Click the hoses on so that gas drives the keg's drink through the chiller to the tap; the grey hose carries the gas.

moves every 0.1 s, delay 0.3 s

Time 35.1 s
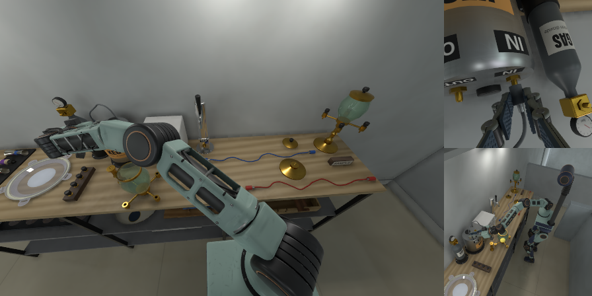C547 R355610385465542584408499462019e463560309 E495547

R500512501498500499500e500508505
R501514501497500498500e500507504
R501514501e498506503
R500516501e498506501
R500517501e498506501
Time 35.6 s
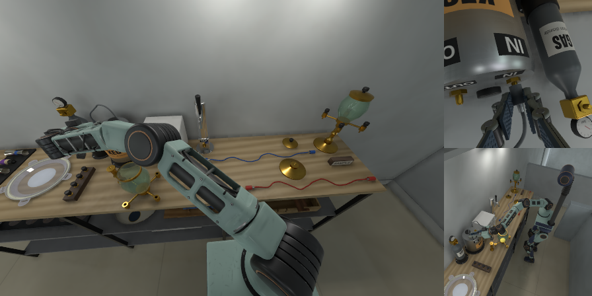C547 R355611386465542583408498462019e463561310 E495547

R500518501
R500519501496500498500
R500520501
R500521501496501497500
hold
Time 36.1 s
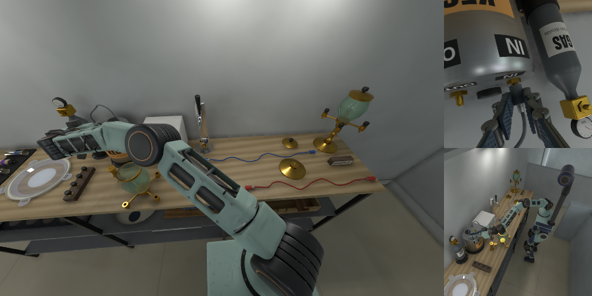C547 R355611386464542584408498462019e463561310 E495547

hold
R501512501497500498500
R501507501
R500502501499500499500
R500498501500500500500
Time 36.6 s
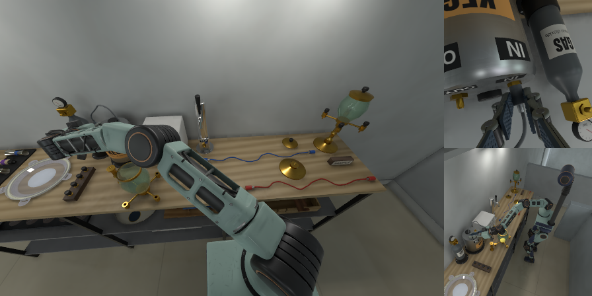C547 R355612386465543583407498462019e462562310 E495547

R500497501501500500500
hold
hold
R500497501501500500526
hold
hold
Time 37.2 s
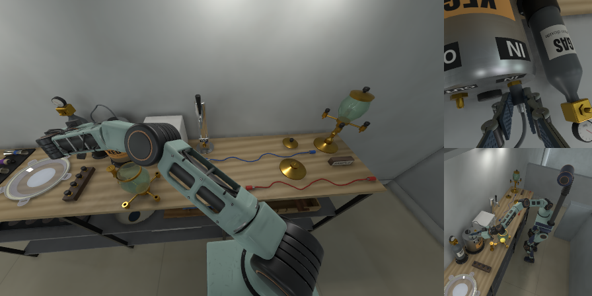C547 R355612385465543583408498462019e464560309 E495547

R500502500
hold
hold
R503497492
R509491478499500500500
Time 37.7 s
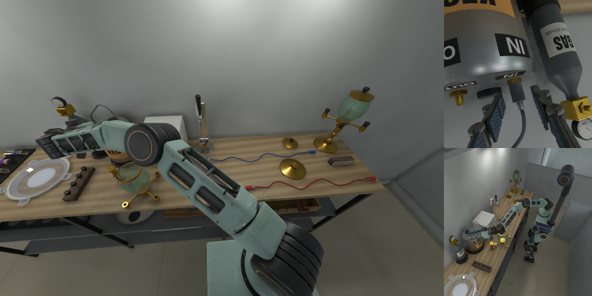C547 R355611385465543583408499462045e463560309 E495547

R514485464
R515483456499500500500e514467493
R513484451e512471490
R511485448e508474485
R509486446e505478482
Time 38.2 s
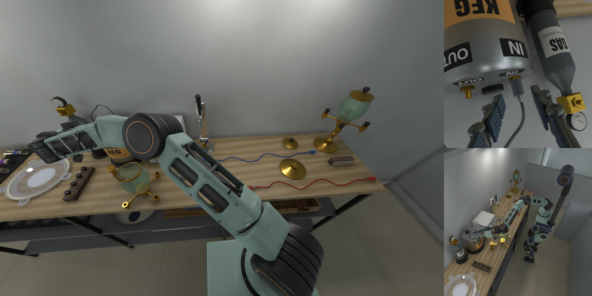C547 R359608377465543583408498462045e467551308 E495547

R508486446499500499500e503481481
R508487449e502483482
R507488453e501486483
R505492466
R502497484
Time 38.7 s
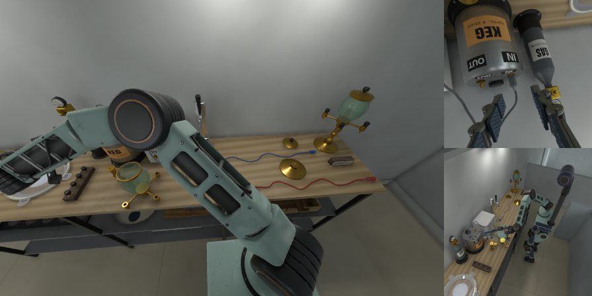C547 R366598346464544583408499461045e472535298 E495547

hold
hold
hold
hold
hold
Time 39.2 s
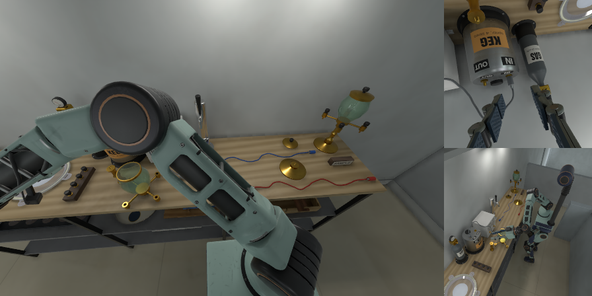C547 R368595335465544583408499461045e472533295 E495547

B500502500
B500505500
B500508500
B500511500
B500514500
B499517500
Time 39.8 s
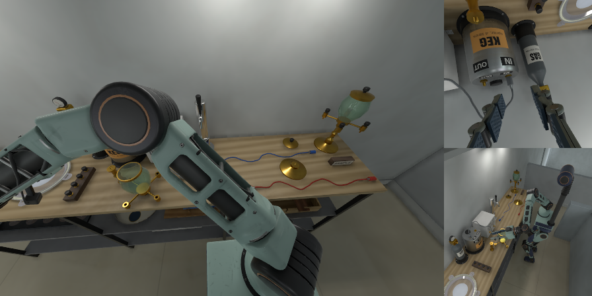C547 R367595334465544583408499461045e472533295 E495547

B499520500
B500523500
B500525500
B500528500
B499530500
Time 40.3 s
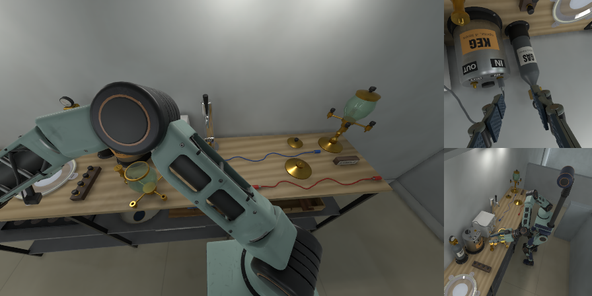C547 R367595335465544583408499461045e472533295 E495547

B499532500
B499534500
B500536500
B500536500
B499537500
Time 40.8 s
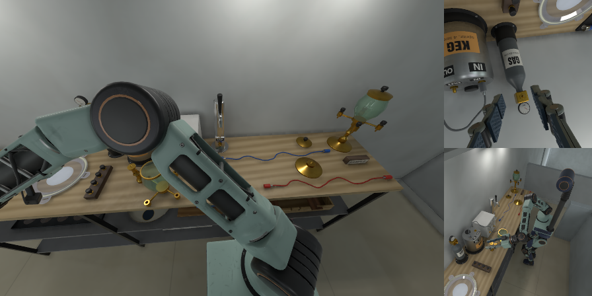C547 R367595335465544583408499461045e472533295 E495547

B499538500
B499538500
B500539499
B500539499
B499539500
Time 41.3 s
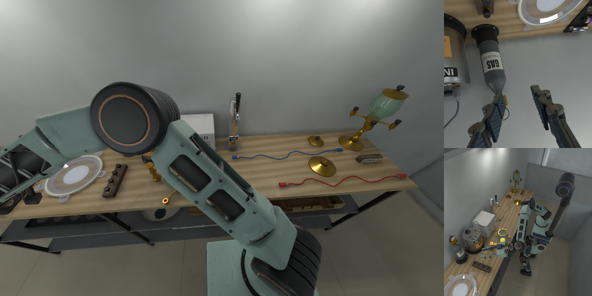C547 R367595335465544583408499461045e472533295 E495547

B499538500
B499536500
B500535500
B500535500
B499534500
